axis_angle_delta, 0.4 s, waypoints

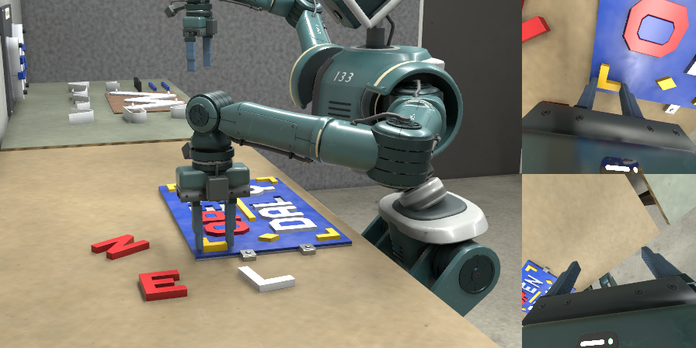R 301 -474 230, 0 0 -100, -51 -86 0, 110. L 436 296 26, -1 1 -100, -100 2 1, 39. Base. Camera 670 1396 422, -27 -93 -25, -96 27 0

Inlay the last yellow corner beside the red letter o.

left position: 0.0 0.0 -0.5; rotation: 0.00 -0.03 1.00 0.5; gripper: 3.3
base: 0.0 0.0 0.0
